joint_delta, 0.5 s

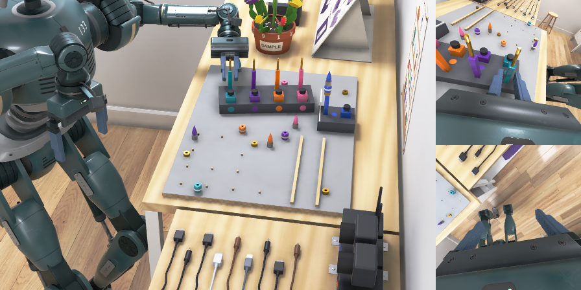R joints 128 50 -101 114 -60 97 -116, 368 -195 1089, 0 0 -100, 0 -100 0, 110. L joints 128 136 -121 101 -57 83 -82, 256 474 883, 53 -69 -50, -79 -62 1, 23. Torso joints 344. Base. Camera 1330 -985 1967, -49 64 -59, 80 60 -1

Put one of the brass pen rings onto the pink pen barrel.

R501500500499501501500500 L490497542523510511539508 T499 B500500500
